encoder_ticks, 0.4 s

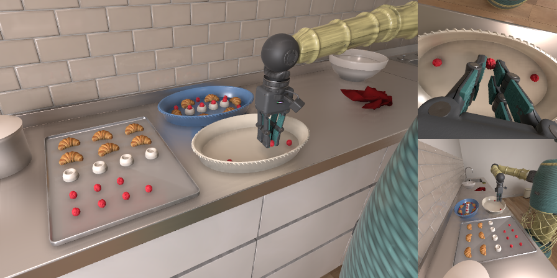R joints 108 53 75 133 97 83 -88, 537 -164 74, 1 -1 -100, 26 97 -1, 16. Torso joints 609. Base. Camera 107 366 475, 68 -51 -53, -60 -80 1
3282,2654,2897,3556,3155,2991,1051,16,609,0,0,2048

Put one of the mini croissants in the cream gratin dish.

3249,2650,2864,3559,3100,2959,1060,16,609,0,0,2048
